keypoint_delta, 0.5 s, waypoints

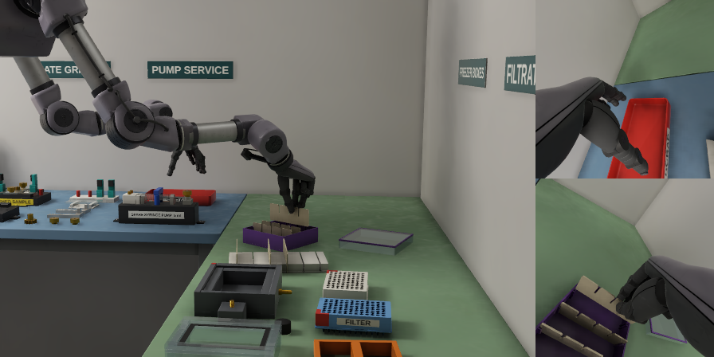R 67 352 1729, 5 100 7, 66 -9 75, 0, tips 15 39 124, 21 51 125, 5 52 124, -12 42 56, -28 40 51. L -263 333 2220, 0 100 0, -83 0 -56, 96, tips 15 12 123, 26 -105 124, 5 -106 125, -16 -106 122, -40 -102 103. Base. Camera 1290, 0 16 99, 100 0 0

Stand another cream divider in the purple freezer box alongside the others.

R495508509508500487508501487t502513495i499493497m500495498r500500500l500500500 L500500500 B500500500
